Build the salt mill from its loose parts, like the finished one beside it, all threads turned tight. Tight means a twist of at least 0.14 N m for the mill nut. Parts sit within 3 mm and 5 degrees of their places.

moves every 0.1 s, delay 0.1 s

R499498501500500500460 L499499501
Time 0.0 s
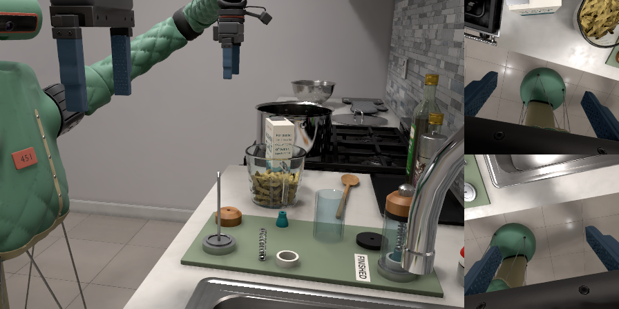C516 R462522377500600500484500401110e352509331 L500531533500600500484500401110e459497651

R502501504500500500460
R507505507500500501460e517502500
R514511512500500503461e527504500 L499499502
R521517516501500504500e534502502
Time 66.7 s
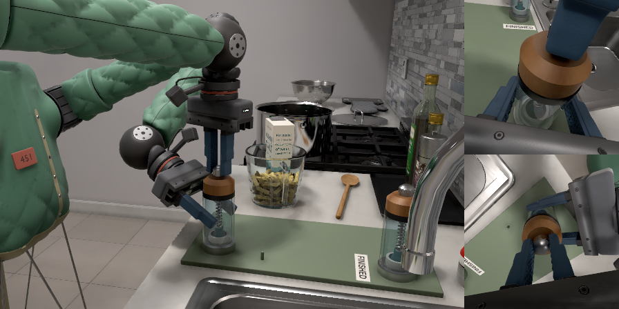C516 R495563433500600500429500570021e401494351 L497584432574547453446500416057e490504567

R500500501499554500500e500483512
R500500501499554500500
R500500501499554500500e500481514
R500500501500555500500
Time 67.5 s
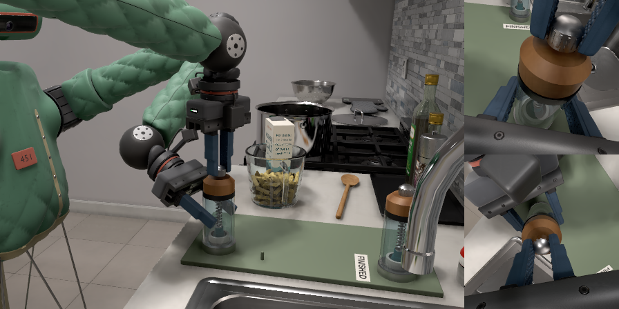C516 R495563433500600501577500564021e395475362 L497584432574547453446500416057e490504567

R500500500499554500500
R500500500499555500500e503484518
R500500500499551500500e505495508
R499500500500532500500
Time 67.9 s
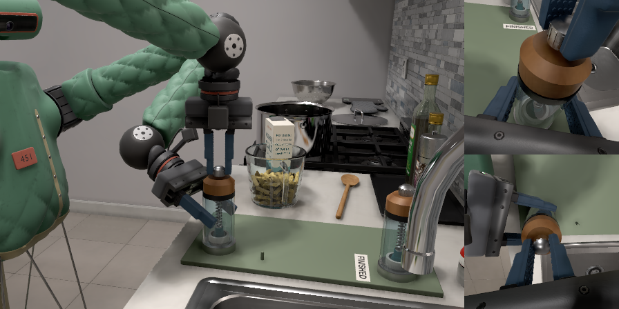C516 R495563433500600500599500488021e393465371 L497584432574547452446500416057e490504567

hold
hold
R500500501499500500500
hold
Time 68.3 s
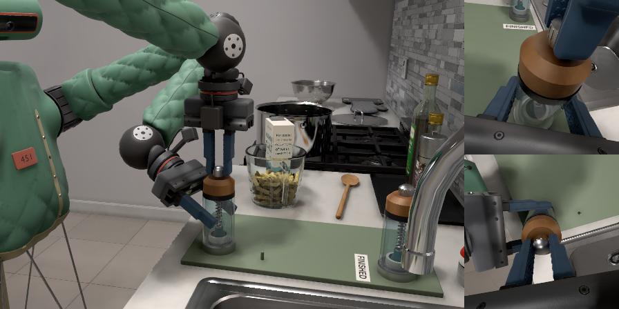C516 R495563433500600501595500470021e392464372 L497584432575547453446500416057e490504567

hold
R499499500500499500513e509509494
R499499501500496500500e511518486
R499499501500478500500e516540468
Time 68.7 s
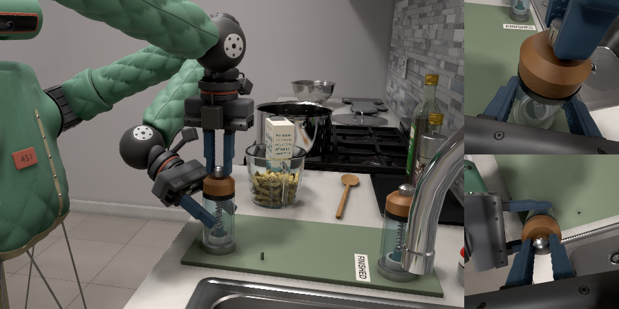C516 R495563433500600501595500470027e393465371 L497584432574547453446500416057e490504567

R499498501500459500500e518547464
R499498500500449500500
R499498502500446500500
R498499503500445500500e512525487
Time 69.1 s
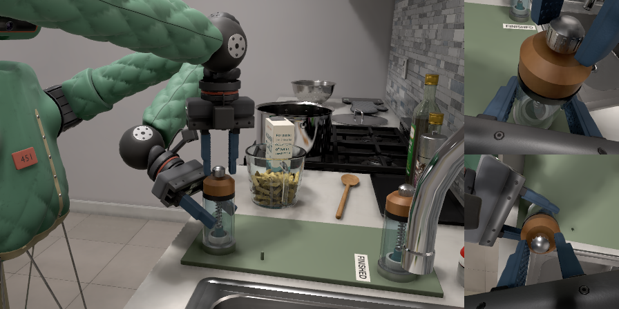C516 R495563433500600501598500520034e397480358 L497584431575547453446500416057e490504567

R499499502500446500500
R499498502500445500500e511523489
R499499501500446500500
R499499501500445500500e510521491
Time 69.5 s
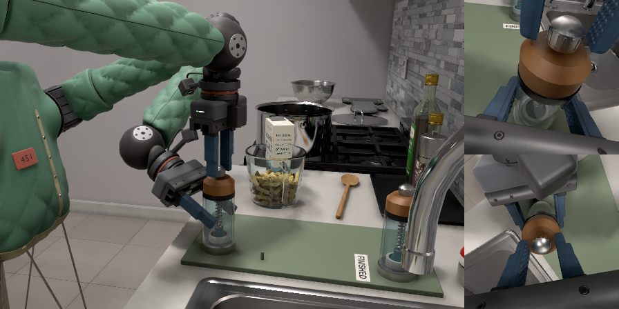C516 R495563433500600500551500586034e400490353 L497584432575547453446500416057e490504567

R499499501501445500500
R499498501501445500500e508518493
R499499501500445500500
R499498502500444500500e510517495
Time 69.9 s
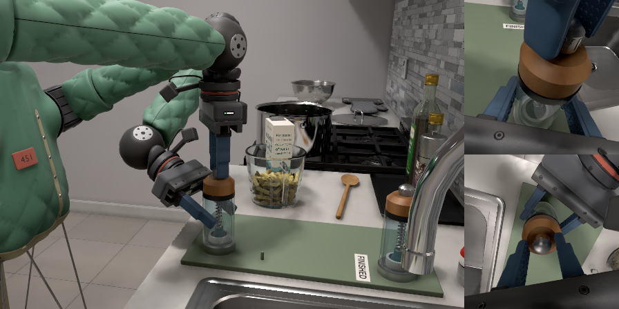C516 R495563433500600500470499596034e402498349 L497584431575547453446500416057e490504567

R499499502500444500500
R499499501500444500500e508517495
R499499501500444500500
R500497502500445500500e508516496
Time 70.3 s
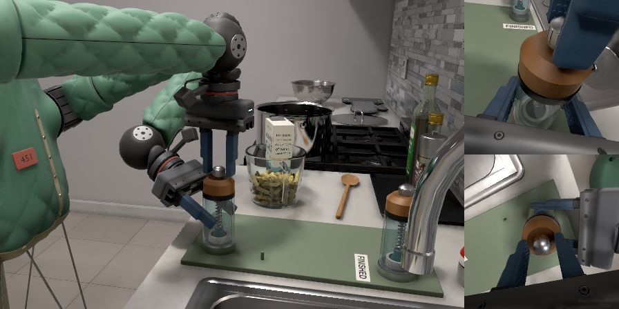C516 R495563433500600500405500531034e404504346 L497584432575547453446500416057e490504567

R500499501500446500500
R499499501500446500500e507514497
R499499501500446500500
R499498502500445500500e508514498
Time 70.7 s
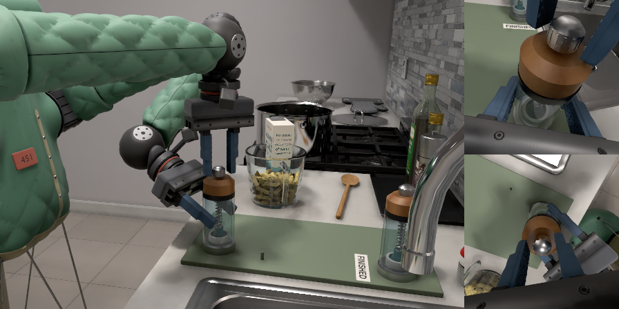C516 R495563433500600500413500451034e406510344 L497584432575547453446500416057e490504567

R499499502500444501500
R499498502500444501500e507513498
R499499501500445500500
R499498501500446500500e506513498
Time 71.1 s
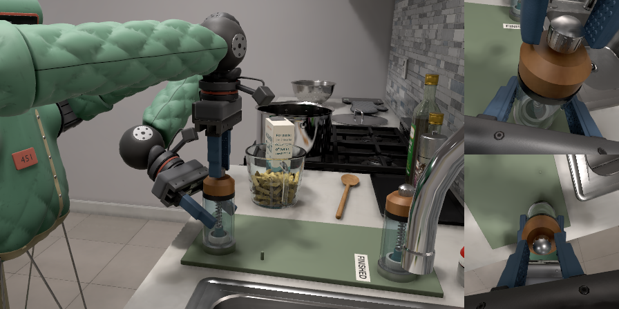C516 R495563433500600500478500402034e408515343 L497584432575547453446500416057e490504567

R499499501500446500500
R499498502500463500500e505507500
R499499501500486500500
R499498501500498500500
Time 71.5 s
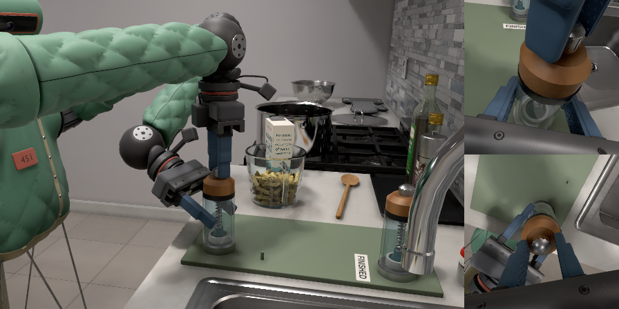C516 R495563433500600500541500409034e409519342 L497584432575547453446500416057e490504567

hold
R500498501500500500475
hold
R499499502
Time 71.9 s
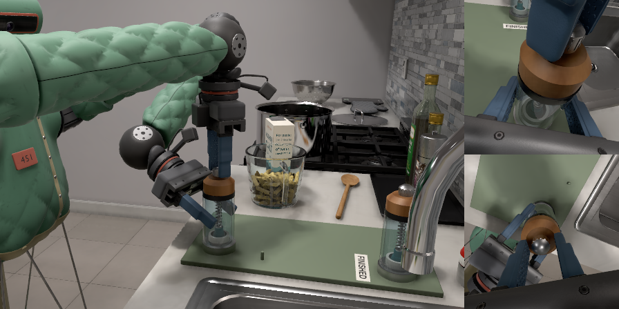C516 R495563433500600500541500409034e409519342 L497584432575547453446500416057e490504567

hold
R499499501500502500500
R499499501500518500500
R499499501500539500500
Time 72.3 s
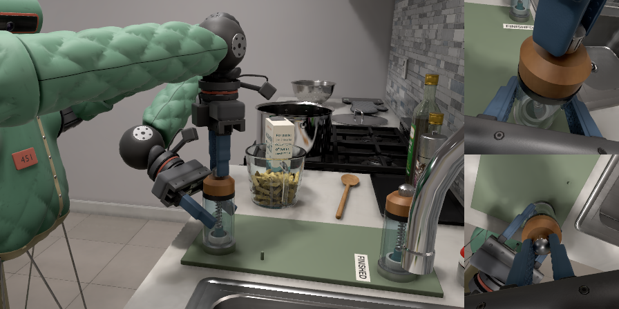C516 R495563433500600500540500408021e409519342 L497584432575547453446500416057e490504567

R499499501500550500500e500492503
R499499501500553500500
R499499501499553500500e500491503
R499499501499553500500
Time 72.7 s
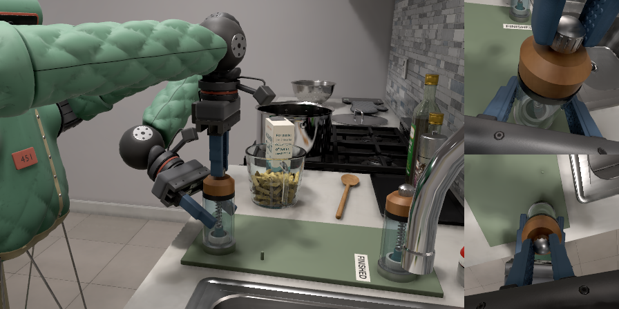C516 R495563433500600500464500407021e408516343 L497584432575547453446500416057e490504567

R499499501500553500500e500491504
R499499502500554500500
R499499502499552500500e500490505
R499499502499553500500
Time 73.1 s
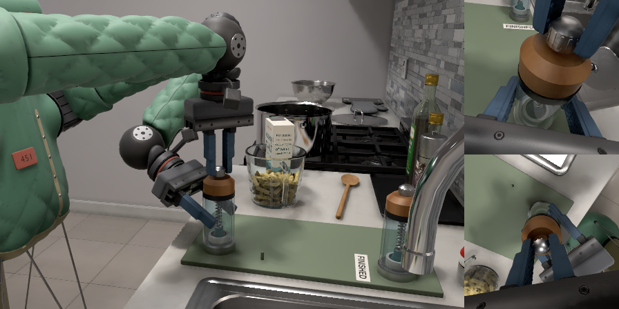C516 R495563433500600500408500461021e406511344 L497584432575547453446500416057e490504567

R499499502500553500500e500489505
R499499501500553500500
R499499501500552500500e500490505
R500499502500553500500
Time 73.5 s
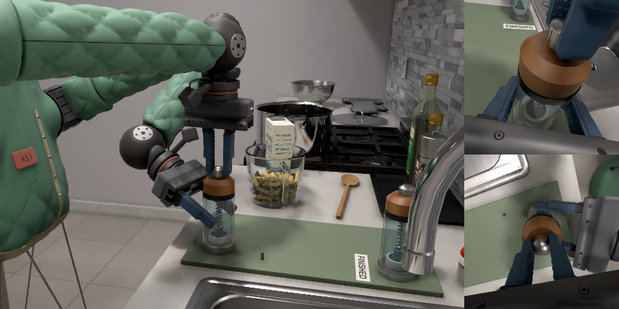C516 R495563433500600500408500539021e404505346 L497584432574547453446500416057e490504567

R500499502500554500500e500487507
R500499502500553500500
R500499501500552500500e500488507
R500499501500553500500
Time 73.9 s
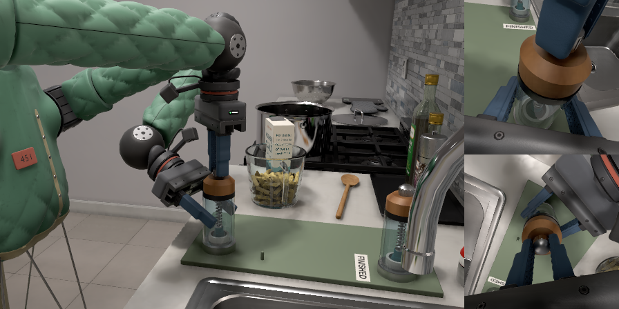C516 R495563433500600500465500594021e402499348 L497584432574547453446500416057e490504567

R500499501499552500500e500486509
R500499501499554500500
R500499501500553500500e499484510
R500499501500554500500
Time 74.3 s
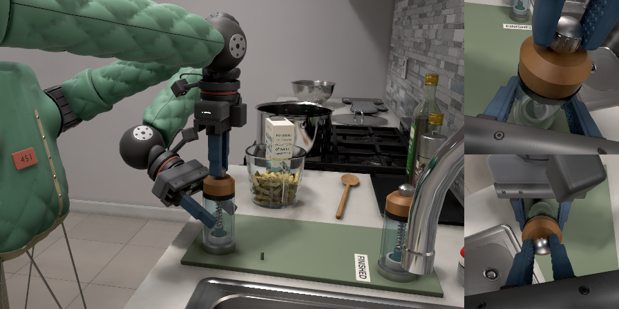C516 R495563433500600501543500590021e400492351 L497584432574547453446500416057e490504567

R500499501499552500500
R500499501499553500500e500481514
R500499500499553500500
R500499500499553500500e500479517
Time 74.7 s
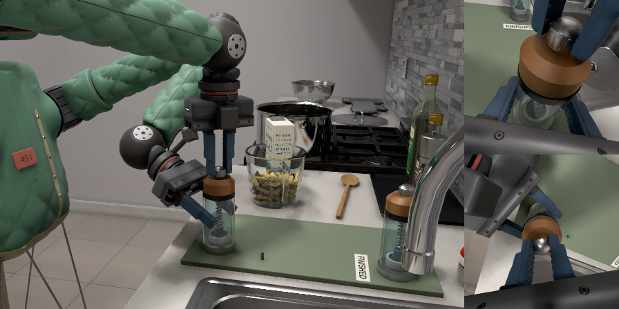C516 R495563433500600501595500532021e398484356 L497584432575547453446500416057e490504567

R500499500499553500500
R499499500499551500500
R499499500499535500500e502485515
hold
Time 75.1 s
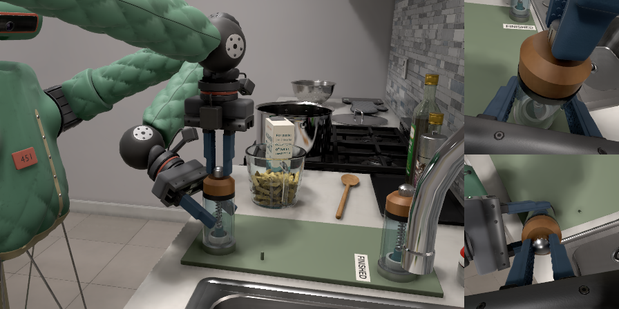C516 R495563433500600501593500464021e395474363 L497584432575547453446500416057e490504567

hold
R499499500500500500500
hold
R499498501
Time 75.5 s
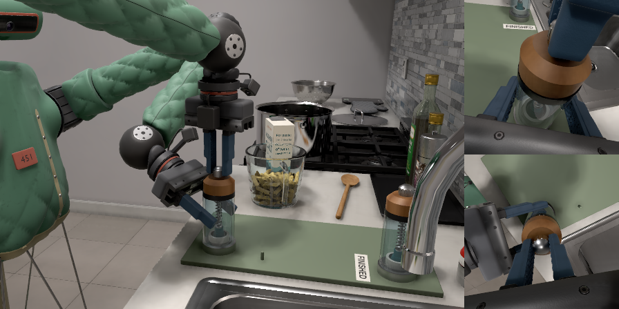C516 R495563433500600501588500452021e394472365 L497584432575547453446500416057e490504567

hold
hold
hold
R499498501500500500500
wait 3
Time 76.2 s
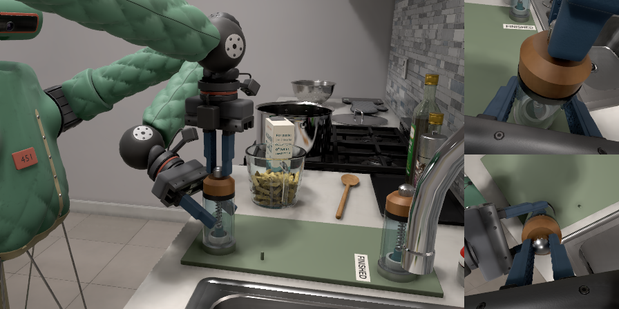C516 R495563433500600501588500452021e394472365 L497584432575547453446500416057e490504567

hold
R499498501500499500513
hold
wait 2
R499499502499489500500
